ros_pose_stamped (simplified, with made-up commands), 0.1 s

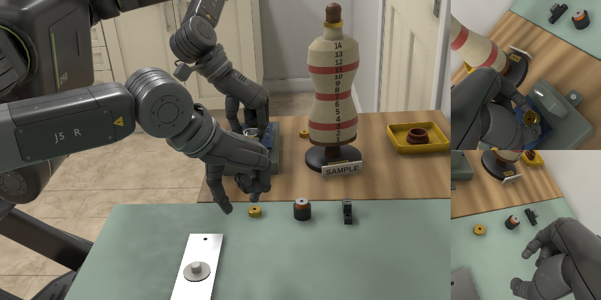R 473 -324 102, 0 0 -100, 82 57 0, 17, tips 15 24 124, 15 70 126, 7 43 74, -10 41 66, -22 39 60. L 466 -45 61, 0 1 -100, -97 24 0, 8, tips 17 -30 125, 15 -62 126, 6 -44 69, -10 -40 61, -21 -40 55. Base. Camera 559 -919 518, -15 86 -48, 99 11 -10
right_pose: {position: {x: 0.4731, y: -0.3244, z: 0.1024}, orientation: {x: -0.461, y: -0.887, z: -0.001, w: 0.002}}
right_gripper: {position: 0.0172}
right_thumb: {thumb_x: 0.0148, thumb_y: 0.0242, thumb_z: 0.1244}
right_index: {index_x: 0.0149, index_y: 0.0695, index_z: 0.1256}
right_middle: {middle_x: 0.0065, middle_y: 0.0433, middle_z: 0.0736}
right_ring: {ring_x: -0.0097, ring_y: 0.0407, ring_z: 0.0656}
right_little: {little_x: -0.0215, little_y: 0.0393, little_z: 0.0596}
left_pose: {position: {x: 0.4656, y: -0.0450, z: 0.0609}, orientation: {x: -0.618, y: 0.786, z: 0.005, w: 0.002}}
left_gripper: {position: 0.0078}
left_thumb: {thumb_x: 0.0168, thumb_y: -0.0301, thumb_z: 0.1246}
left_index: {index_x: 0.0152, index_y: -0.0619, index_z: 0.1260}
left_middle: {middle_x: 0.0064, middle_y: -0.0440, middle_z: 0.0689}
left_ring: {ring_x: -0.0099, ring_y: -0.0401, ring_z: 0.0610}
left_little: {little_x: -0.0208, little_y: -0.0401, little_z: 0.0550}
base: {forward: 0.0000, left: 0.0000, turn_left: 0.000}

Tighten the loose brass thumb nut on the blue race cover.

right_pose: {position: {x: 0.4732, y: -0.3246, z: 0.1028}, orientation: {x: -0.461, y: -0.887, z: -0.001, w: 0.002}}
right_thumb: {thumb_x: 0.0150, thumb_y: 0.0243, thumb_z: 0.1245}
right_index: {index_x: 0.0147, index_y: 0.0694, index_z: 0.1256}
right_middle: {middle_x: 0.0065, middle_y: 0.0434, middle_z: 0.0739}
right_ring: {ring_x: -0.0097, ring_y: 0.0407, ring_z: 0.0653}
right_little: {little_x: -0.0214, little_y: 0.0394, little_z: 0.0596}
left_pose: {position: {x: 0.4666, y: -0.0443, z: 0.0608}, orientation: {x: -0.412, y: 0.911, z: 0.003, w: -0.001}}
left_gripper: {position: 0.0000}
left_thumb: {thumb_x: 0.0157, thumb_y: -0.0431, thumb_z: 0.1206}
left_index: {index_x: 0.0174, index_y: -0.0481, index_z: 0.1216}
left_middle: {middle_x: 0.0064, middle_y: -0.0440, middle_z: 0.0668}
left_ring: {ring_x: -0.0099, ring_y: -0.0400, ring_z: 0.0587}
left_little: {little_x: -0.0209, little_y: -0.0401, little_z: 0.0537}
